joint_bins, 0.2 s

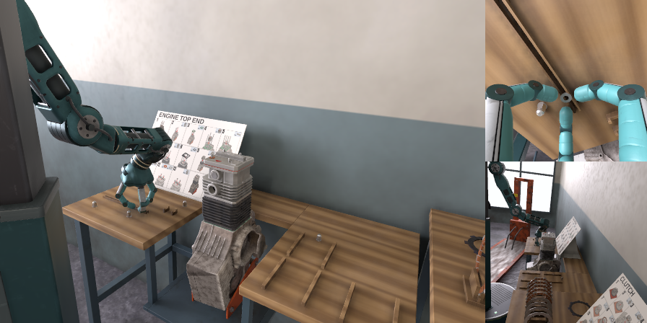R joints 50 20 57 34 -99 59, 359 -240 7, 0 0 -100, -35 -94 0, 26, tips 0 -21 136, 18 11 137, -18 11 137. Torso joints 762. Base. Camera -592 -230 485, 89 -33 -32, -34 -94 4

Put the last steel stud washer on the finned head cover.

128 129 124 128 130 126 45 128 128 128 128 128 128 128 128 128 128 128 128 128
